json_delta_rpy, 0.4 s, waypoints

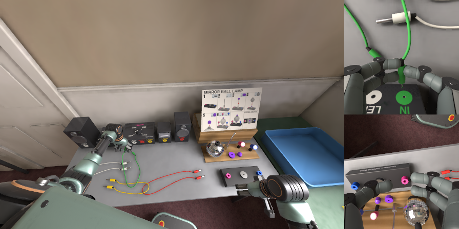R 355 -280 176, 17 4 -98, -25 97 0, 26, tips 0 -22 130, 12 21 130, -12 21 130. L 438 459 42, -5 -3 -100, -30 96 -1, 4, tips 0 11 129, 12 -9 130, -12 -10 130. Base. Camera 132 23 815, 69 19 -70, 26 -96 0

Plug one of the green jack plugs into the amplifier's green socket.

{"right": {"position": {"x": 0.0, "y": -0.7, "z": -0.2}, "rotation": {"roll": 0.1, "pitch": 0.0, "yaw": 0.0}, "thumb": {"thumb_x": 0.0, "thumb_y": 0.2, "thumb_z": -0.1}, "index": {"index_x": 0.0, "index_y": 0.1, "index_z": -0.1}, "middle": {"middle_x": 0.0, "middle_y": 0.1, "middle_z": -0.1}}, "left": {"position": {"x": 8.0, "y": 7.8, "z": -7.6}, "rotation": {"roll": 0.4, "pitch": -0.3, "yaw": 0.0}, "grip": 0.00, "thumb": {"thumb_x": 0.0, "thumb_y": -10.1, "thumb_z": -7.1}, "index": {"index_x": 0.0, "index_y": 8.9, "index_z": -4.4}, "middle": {"middle_x": 0.0, "middle_y": 9.9, "middle_z": -5.5}}, "base": {"forward": 0.0, "left": -0.2, "turn_left": 0.0}}
